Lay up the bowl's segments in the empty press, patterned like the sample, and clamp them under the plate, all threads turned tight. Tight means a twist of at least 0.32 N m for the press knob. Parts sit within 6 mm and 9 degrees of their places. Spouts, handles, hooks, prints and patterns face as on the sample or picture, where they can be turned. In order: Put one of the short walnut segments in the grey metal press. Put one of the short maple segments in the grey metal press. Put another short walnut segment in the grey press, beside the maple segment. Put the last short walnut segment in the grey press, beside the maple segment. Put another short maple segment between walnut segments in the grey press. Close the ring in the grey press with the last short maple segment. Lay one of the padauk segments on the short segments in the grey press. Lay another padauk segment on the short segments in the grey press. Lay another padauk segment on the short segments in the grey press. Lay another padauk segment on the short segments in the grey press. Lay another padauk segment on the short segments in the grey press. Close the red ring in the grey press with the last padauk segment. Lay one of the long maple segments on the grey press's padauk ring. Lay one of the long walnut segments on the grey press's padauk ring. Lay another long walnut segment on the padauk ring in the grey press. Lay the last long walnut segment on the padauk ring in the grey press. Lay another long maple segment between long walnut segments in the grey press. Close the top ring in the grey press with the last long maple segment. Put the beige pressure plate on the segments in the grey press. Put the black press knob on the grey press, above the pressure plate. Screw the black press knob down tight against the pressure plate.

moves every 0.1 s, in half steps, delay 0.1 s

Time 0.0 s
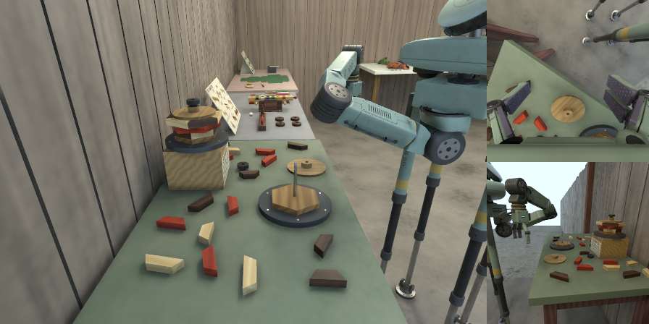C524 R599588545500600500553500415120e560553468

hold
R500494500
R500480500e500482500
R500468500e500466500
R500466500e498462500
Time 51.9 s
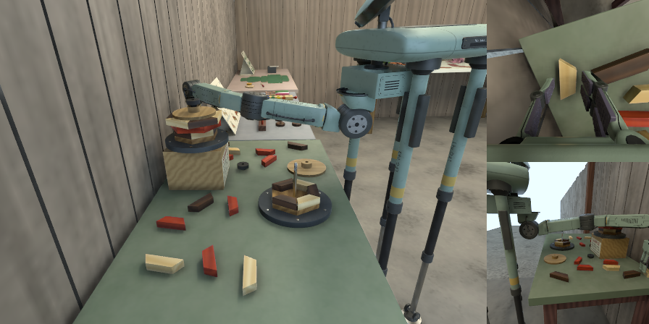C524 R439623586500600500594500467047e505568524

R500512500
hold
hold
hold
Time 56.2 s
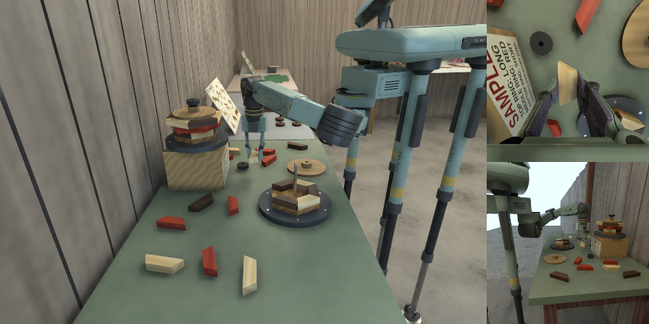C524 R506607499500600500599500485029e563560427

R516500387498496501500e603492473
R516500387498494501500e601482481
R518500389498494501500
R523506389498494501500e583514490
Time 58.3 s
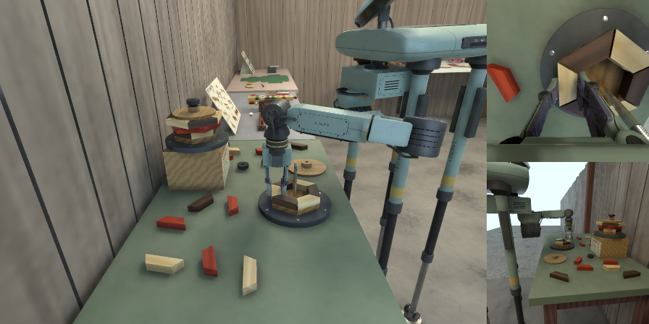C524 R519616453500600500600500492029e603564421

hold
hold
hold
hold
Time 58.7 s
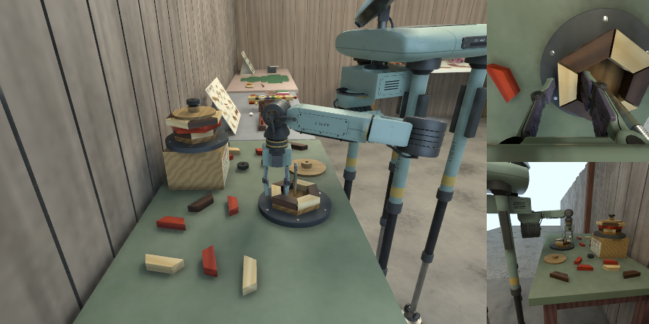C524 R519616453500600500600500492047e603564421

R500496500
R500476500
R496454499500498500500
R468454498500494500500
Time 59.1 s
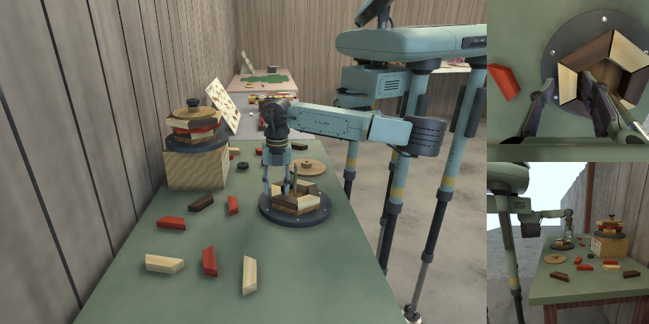C524 R519612453500600500600500492047e603561422

R434470497500490500500
R411494498500488500500
R400514497498486501500
R399530495498486501500
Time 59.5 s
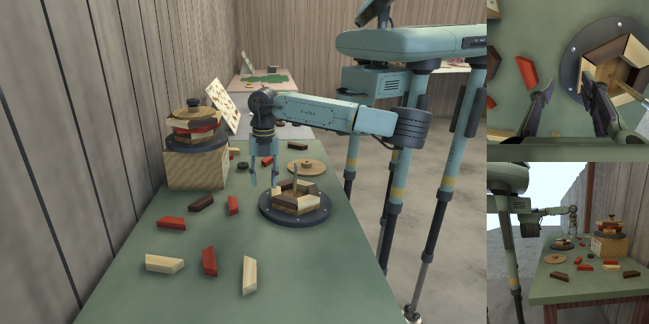C524 R504608453500600500600500500047e586558422

R404538496500488500500
R427544497500490500500
R453542497499492503500
R477526499
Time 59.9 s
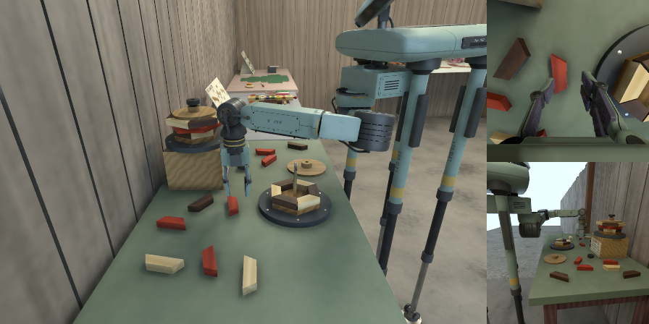C524 R486616452501600500600499509047e571561424

R494510500499498503500
hold
hold
R500518500
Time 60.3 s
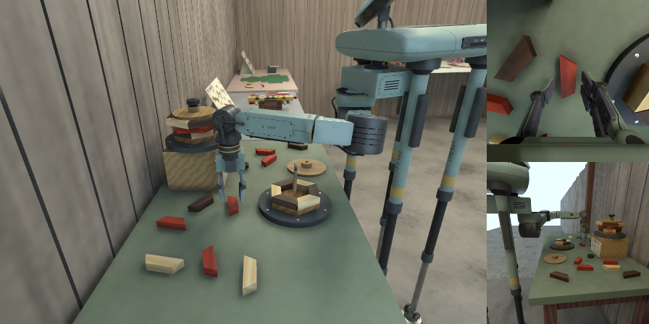C524 R484618452500600500599500510047e570562424

R500534500
R500534500
R500522500
R500512500
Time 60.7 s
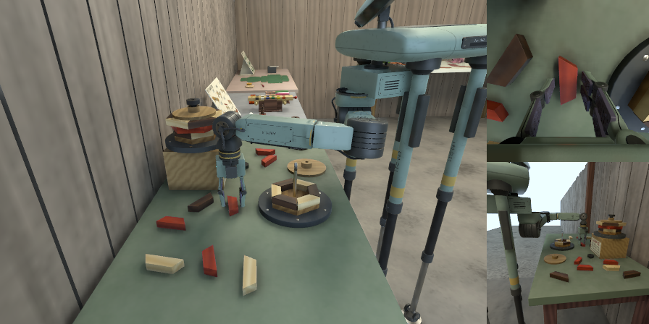C524 R484624452500600500599500510047e570565424

hold
hold
hold
R500500500500500500474
hold
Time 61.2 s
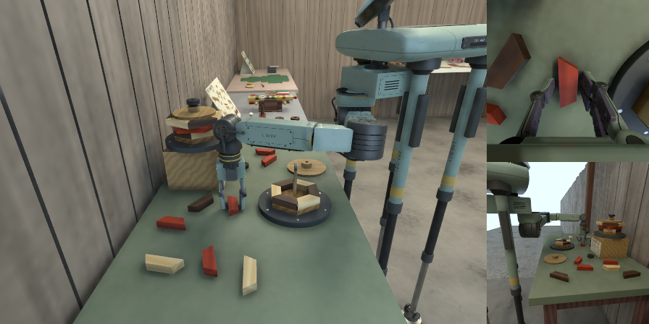C524 R484625452500600500599500510047e570565424

hold
hold
hold
hold
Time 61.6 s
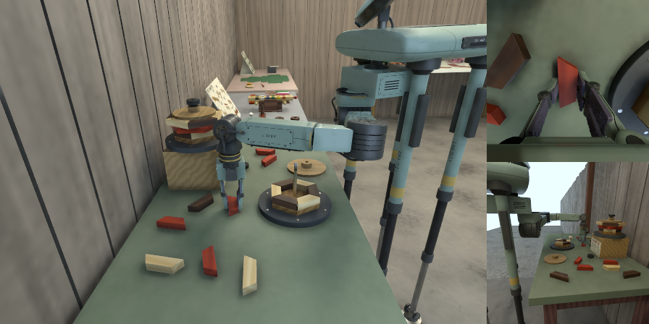C524 R484625452500600500599500510030e570565424

hold
hold
R500486500
R500460500
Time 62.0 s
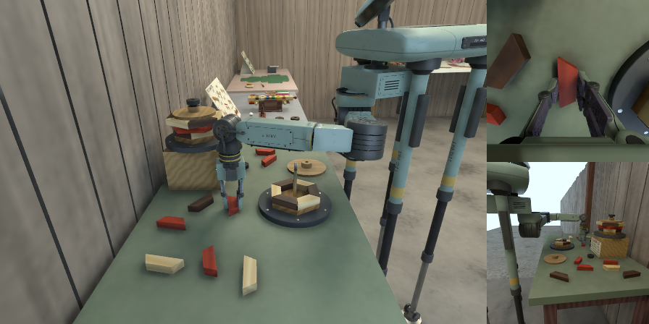C524 R484625452500600500599500510029e570565424

R514438498500494500500
R538430494500484500500
R565436487502478499500
R582446481502476499500
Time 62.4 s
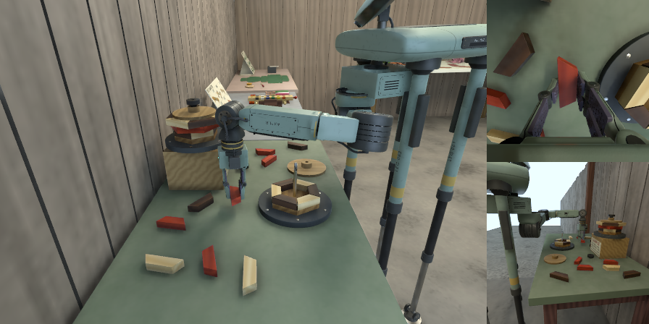C524 R490612451499600499598501518029e578558423

R594456480501474497500
R599466480499474498500
R591480481499476498500
R571500485501482497500
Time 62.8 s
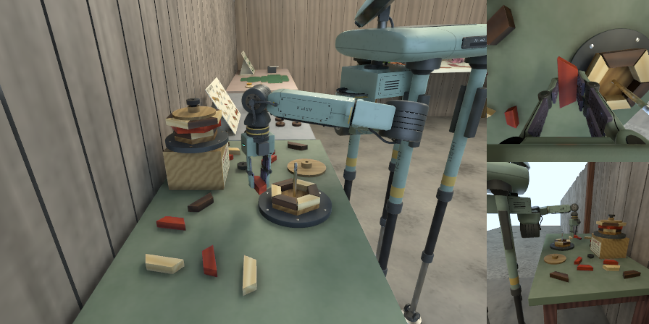C524 R510603446499600499593501536029e599554423

R547510491501488497500
hold
R502502499500498500500
hold
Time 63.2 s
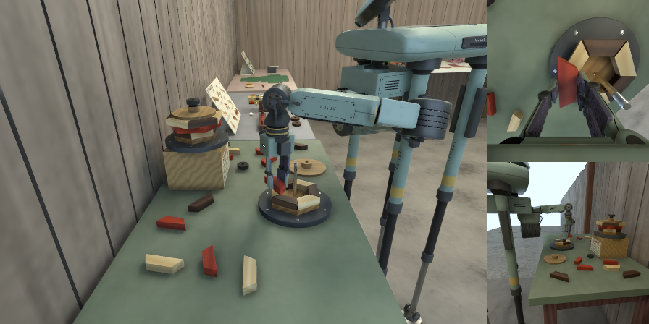C524 R518604445500600500590500543029e605554424

hold
hold
R502518499
R502534499
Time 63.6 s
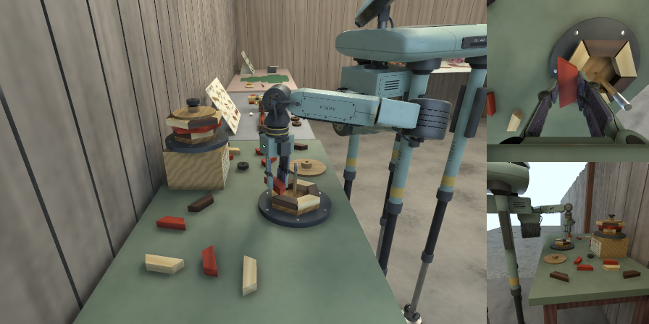C524 R518605445500600500590500543029e606555424

R500532500
R500522500
R500512500
hold
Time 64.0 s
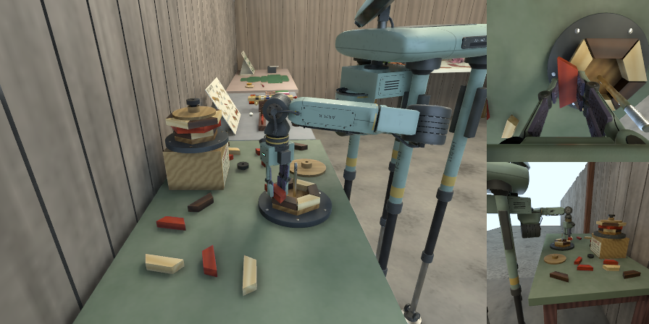C524 R518611445500600500590500543029e606557423

hold
R500502500500500500518
hold
hold
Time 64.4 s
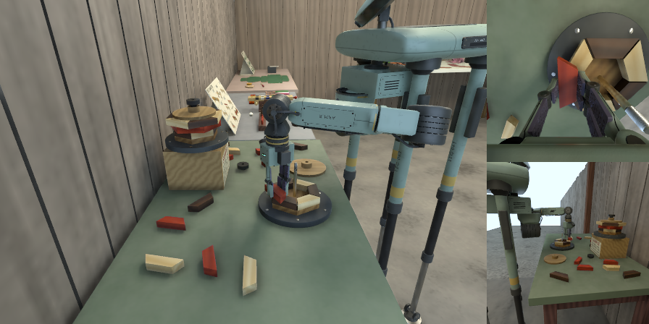C524 R518611445500600500590500543036e606558423

hold
hold
hold
R500486500
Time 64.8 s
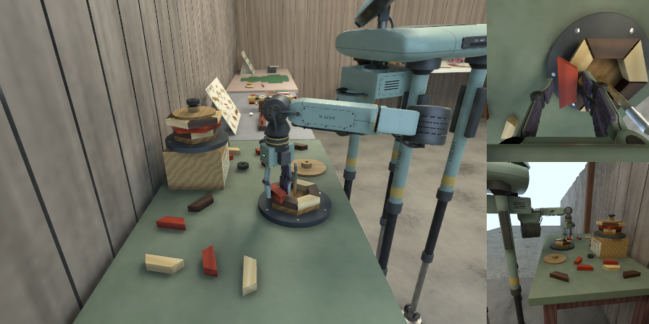C524 R518611445500600500590500543047e606558423

R500462500
R482452495500494500500
R449460492500482500500
R420480486500474500500
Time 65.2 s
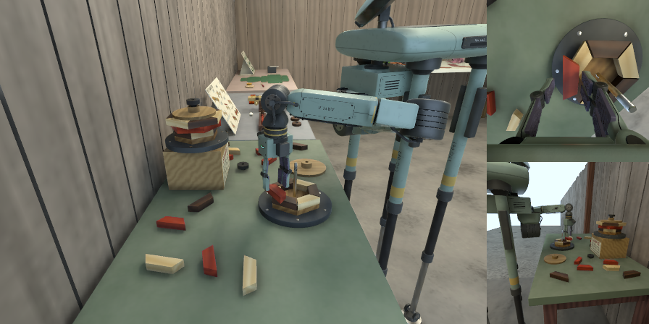C524 R513602444500600500587500549047e601553424

R408498484500470500500
R402506484500468500500
R402512484500468500500
R401516482498468501500
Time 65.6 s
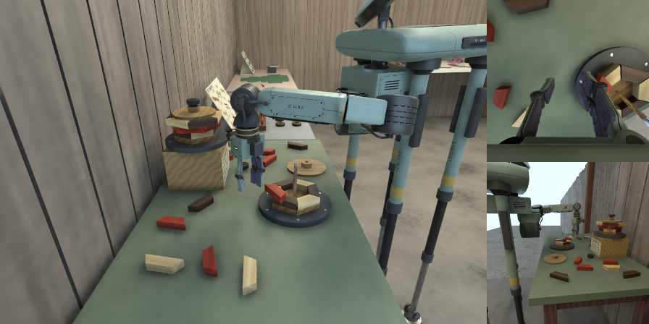C524 R493603440501600501574499568047e581551425

R399518481499468503500
R400520483499468503500
R400522483499468503500
R403524481498470501500
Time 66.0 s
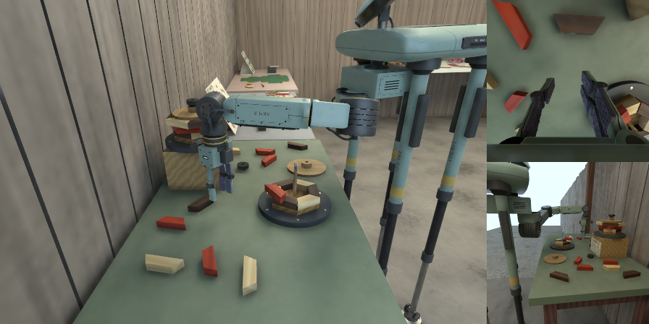C524 R471607436501600501555499583047e561553430

R401526482498470501500
R404528483499468503500
R402532484499468503500
R415536486497472503500
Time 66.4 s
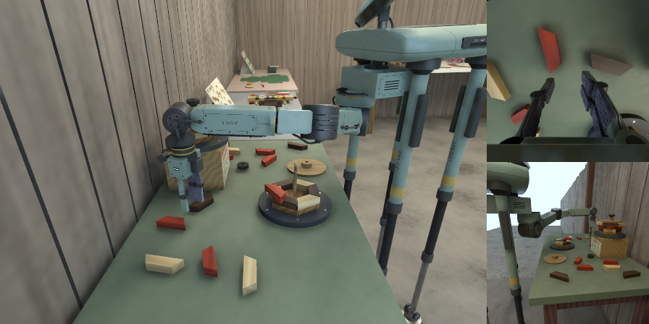C524 R450613433501600501534498594047e539559441

R437538489496476501500
R461530490498484501500
R484516495499494503500
R495504497499498503500
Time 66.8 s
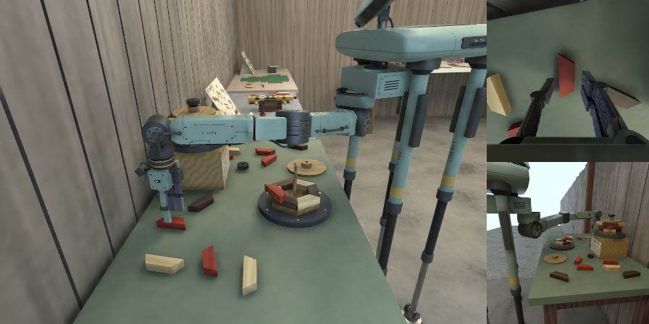C524 R441619431501600501523499597047e529564448

hold
hold
R500518500
R499534498
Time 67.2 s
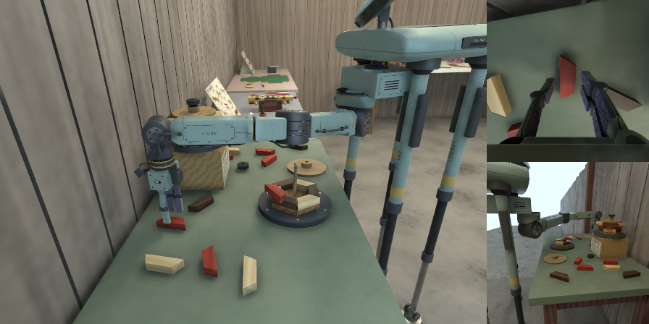C524 R441620431500600500522500597047e529564448

R499534498
R500524500
hold
R500504500
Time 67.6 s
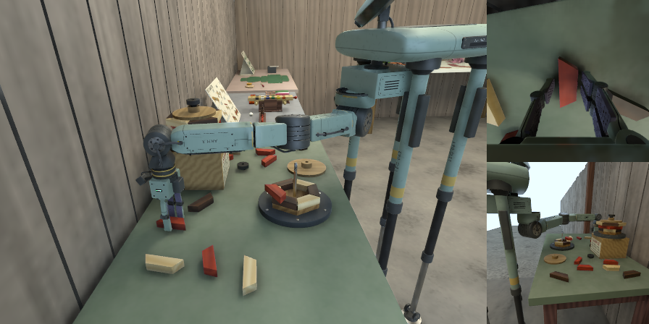C524 R441625431500600500522500597048e529567447

hold
hold
R500500500500500500474
hold
hold
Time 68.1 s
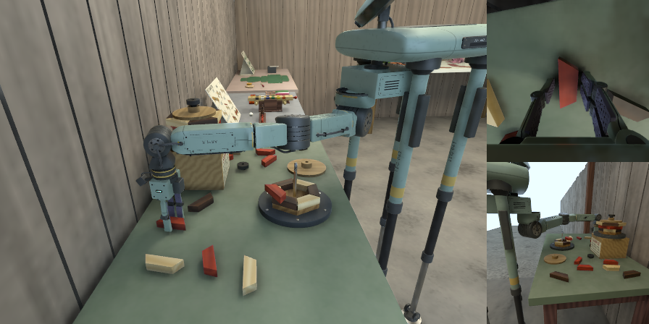C524 R441625431500600500522500597041e529567447

hold
hold
hold
hold
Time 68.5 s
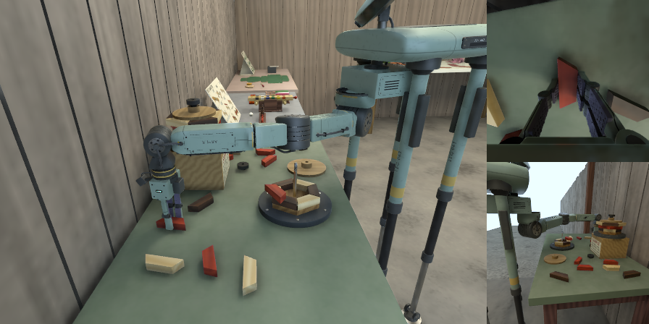C524 R441625431500600500522500597030e529567447

hold
R500496500
R500472500
R504448501
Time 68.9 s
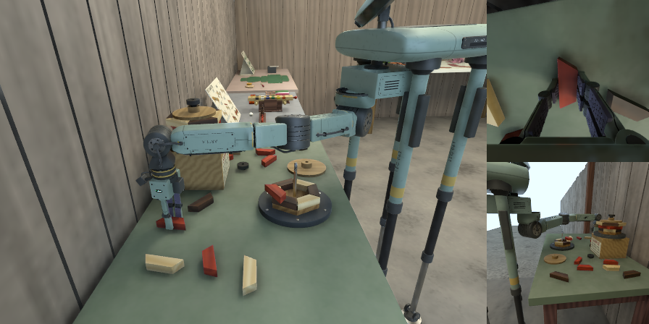C524 R441623431500600500522500597029e529566447

R530440503
R562448503500498500490
R585460502500496500500
R598468504502494499500
